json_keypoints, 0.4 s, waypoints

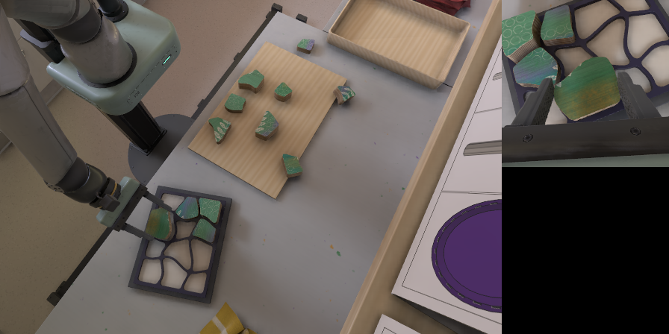R 409 -273 64, 69 5 -72, 7 -100 0, 69. Camera 673 -229 758, -20 26 -94, 85 53 -3
{"arm": {"points": [326.3, -279.1, 150.1, 406.3, -228.7, 63.8, 412.7, -317.2, 63.7]}}

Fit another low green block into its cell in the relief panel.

{"arm": {"points": [328.0, -279.3, 137.0, 408.2, -235.0, 50.7, 413.9, -311.0, 50.6]}}
